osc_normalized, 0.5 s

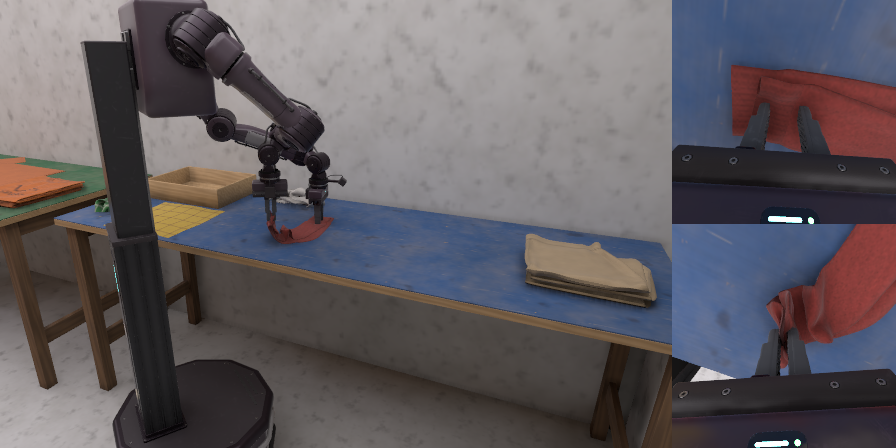R 310 9 80, -1 0 -100, 92 -40 -1, 7. L 521 69 16, 1 0 -100, -68 -73 -1, 30. Base. Camera -232 -1310 576, 48 81 -35, 86 -51 0

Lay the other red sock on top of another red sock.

[-0.121, 0.052, -0.062, -0.127, -0.291, -0.001, 0.85, 0.000, 0.000, 0.000, 0.000, 0.000, 0.000, 0.45, 0.000, 0.000, 0.000]
